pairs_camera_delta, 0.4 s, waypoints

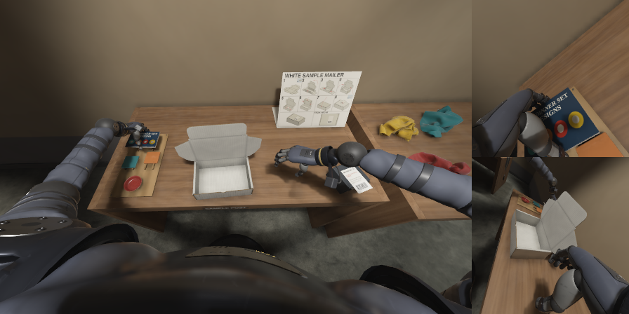R 203 47 622, -12 48 87, -86 -48 15, 72, tips 15 3 124, 21 90 126, 4 90 126, -12 92 121, -27 93 108. L -482 -97 826, 0 54 84, 3 84 -54, 96, tips 15 14 122, 21 -105 124, 4 -103 125, -13 -103 122, -28 -100 105. Base. Head 8 57. Camera 720, 0 -54 -84

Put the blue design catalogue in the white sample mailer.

R: position x=+0 y=+0 z=-1 rotation rx=+0.1 ry=+0.0 rz=+0.0 grip=-1 thumb thumb_x=+0 thumb_y=+0 thumb_z=+0 index index_x=+0 index_y=+0 index_z=+0 middle middle_x=+0 middle_y=-1 middle_z=+0 ring ring_x=+0 ring_y=+0 ring_z=+0 little little_x=+0 little_y=-1 little_z=+0 | L: position x=+53 y=+63 z=-59 rotation rx=+0.0 ry=+0.2 rz=+0.0 grip=-8 thumb thumb_x=+0 thumb_y=-15 thumb_z=+4 index index_x=-1 index_y=+4 index_z=+1 middle middle_x=+0 middle_y=+3 middle_z=+0 ring ring_x=+0 ring_y=+1 ring_z=+1 little little_x=+0 little_y=+0 little_z=+0 | base forward=+0 left=+0 turn_left=+0.0
